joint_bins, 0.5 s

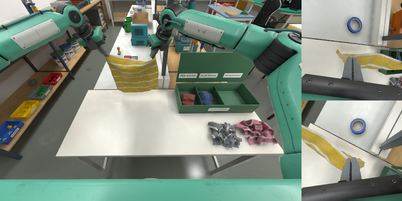R joints 100 21 -90 78 -86 69 20, 732 -11 322, 31 33 -89, 62 -78 -8, 2. L joints 99 45 -87 83 99 -73 -143, 732 238 327, 32 -33 -89, -7 -94 33, 2. Torso joints 693. Base. Head 0 49. Camera 135 1 631, 66 0 -75, 0 -100 0

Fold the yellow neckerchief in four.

120 129 119 135 109 114 103 10 120 131 118 136 114 149 131 0 127 128 128 128 128 128
